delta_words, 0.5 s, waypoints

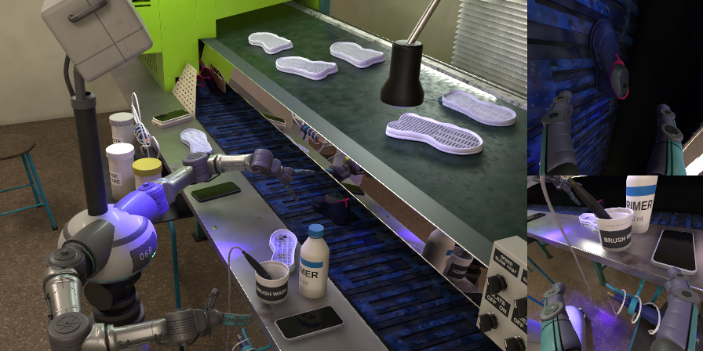R -71 904 1105, 55 38 75, 80 0 -59, 83, tips 0 -57 92, 8 56 93, -8 56 93. L 134 883 1697, 77 59 23, 52 -80 30, 83, tips 0 51 96, 8 -49 97, -8 -50 97. Camera 1721, 0 45 89, 100 -1 0

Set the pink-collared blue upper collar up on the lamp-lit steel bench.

R down 1t500499500i500500500m500500500 L right 36 down 30 away 10 tipnear 1 ccw 1 close 5t500497500i500502500m500502500
